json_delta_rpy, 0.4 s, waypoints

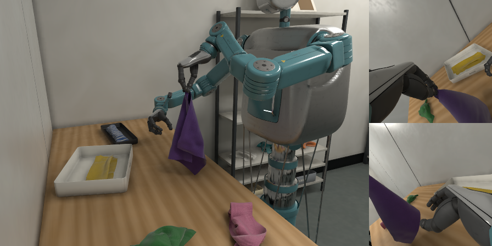R 480 -194 161, -24 90 -38, 97 26 0, 36, tips 15 21 124, 21 72 125, 4 72 125. L 459 -2 362, 14 0 -99, -99 0 -14, 0, tips 14 -41 125, 21 -49 125, 4 -42 123. Base. Camera 839 913 532, -36 -89 -29, -92 38 -2

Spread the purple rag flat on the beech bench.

{"right": {"position": {"x": -0.1, "y": 0.0, "z": 0.2}, "thumb": {"thumb_x": 0.1, "thumb_y": -0.3, "thumb_z": 0.0}, "index": {"index_x": 0.0, "index_y": 0.1, "index_z": 0.0}, "middle": {"middle_x": 0.1, "middle_y": -0.3, "middle_z": -0.1}}, "left": {"position": {"x": 0.0, "y": 0.0, "z": 0.1}, "thumb": {"thumb_x": 4.2, "thumb_y": -26.2, "thumb_z": -11.9}, "index": {"index_x": -2.5, "index_y": 19.6, "index_z": -9.2}, "middle": {"middle_x": 1.2, "middle_y": 3.6, "middle_z": -2.6}}, "base": {"forward": 0.0, "left": 0.1, "turn_left": 0.0}}
